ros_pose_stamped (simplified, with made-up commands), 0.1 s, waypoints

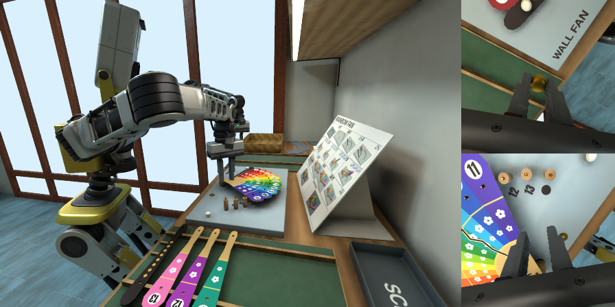R 410 -126 921, -1 -1 -100, -94 -33 1, 24. L 482 198 938, 0 0 -100, -100 6 0, 20. Base. Camera 389 -778 1186, 6 96 -27, 100 -7 -4
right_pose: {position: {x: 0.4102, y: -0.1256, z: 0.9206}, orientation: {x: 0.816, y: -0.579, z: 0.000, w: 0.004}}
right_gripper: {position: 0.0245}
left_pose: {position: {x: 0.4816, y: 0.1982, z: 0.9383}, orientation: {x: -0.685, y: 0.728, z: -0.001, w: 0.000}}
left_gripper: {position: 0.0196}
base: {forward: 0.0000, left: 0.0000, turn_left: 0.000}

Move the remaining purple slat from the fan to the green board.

right_pose: {position: {x: 0.4237, y: -0.0765, z: 0.9206}, orientation: {x: 0.842, y: -0.539, z: -0.001, w: -0.001}}
right_gripper: {position: 0.0255}
left_pose: {position: {x: 0.4814, y: 0.1977, z: 0.9387}, orientation: {x: -0.684, y: 0.729, z: -0.002, w: 0.001}}
left_gripper: {position: 0.0004}
base: {forward: 0.0004, left: 0.0002, turn_left: 0.001}
